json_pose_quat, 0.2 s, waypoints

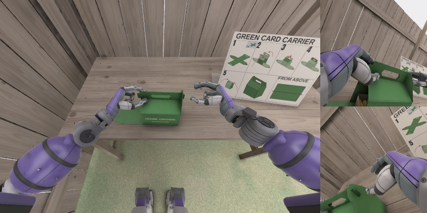R 447 -140 956, 38 87 -30, 93 -37 8, 44, tips 15 18 124, 24 75 125, 6 80 125, -10 40 66. L 426 64 953, 28 -91 -32, -89 -12 -44, 13, tips 18 -36 122, 22 -66 125, 7 -62 124, -10 -42 57. Base. Head 0 57. Camera 154 0 1307, 55 0 -84, 0 -100 0
{"right": {"position": [0.447, -0.140, 0.956], "rotation": [0.303, -0.656, -0.472, -0.505], "gripper": 0.044, "thumb": [0.015, 0.018, 0.124], "index": [0.024, 0.075, 0.125], "middle": [0.006, 0.080, 0.125], "ring": [-0.010, 0.040, 0.066]}, "left": {"position": [0.426, 0.064, 0.953], "rotation": [0.222, 0.518, -0.624, 0.541], "gripper": 0.013, "thumb": [0.018, -0.036, 0.122], "index": [0.022, -0.066, 0.125], "middle": [0.007, -0.062, 0.124], "ring": [-0.010, -0.042, 0.057]}, "base": [0.000, 0.000, 0.000], "head": [0.000, 0.994]}

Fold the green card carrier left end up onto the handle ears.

{"right": {"position": [0.468, -0.137, 0.982], "rotation": [0.256, -0.677, -0.470, -0.505], "gripper": 0.033, "thumb": [0.015, 0.022, 0.124], "index": [0.024, 0.071, 0.125], "middle": [0.006, 0.071, 0.125], "ring": [-0.009, 0.040, 0.066]}, "left": {"position": [0.427, 0.082, 0.954], "rotation": [0.223, 0.519, -0.624, 0.540], "gripper": 0.027, "thumb": [0.015, -0.024, 0.124], "index": [0.023, -0.072, 0.125], "middle": [0.006, -0.070, 0.125], "ring": [-0.010, -0.040, 0.063]}, "head": [-0.007, 0.990]}
